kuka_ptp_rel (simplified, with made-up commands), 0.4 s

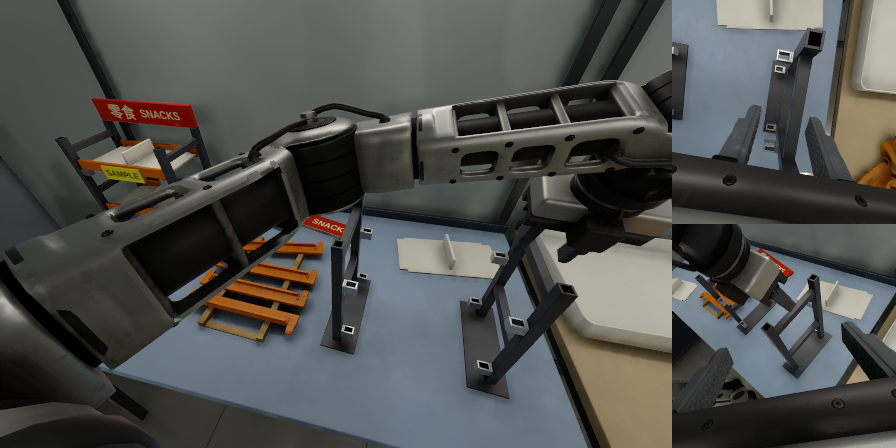R joints 27 64 7 116 -71 82 -20, 411 -255 379, 39 73 -56, 85 -52 -8, 110. L joints 89 -10 -76 70 -115 100 81, 479 -115 284, 32 3 -95, 9 -100 0, 46. Torso joints 443. Base. Head 24 39. Camera 118 35 547, 70 32 -63, 41 -91 0

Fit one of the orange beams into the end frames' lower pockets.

R: PTP_REL {A1 -0.14, A2 0.01, A3 0.19, A4 -0.01, A5 0.07, A6 0.04, A7 -0.06}
L: PTP_REL {A1 -1.69, A2 18.65, A3 3.82, A4 19.63, A5 6.02, A6 0.19, A7 -13.66}
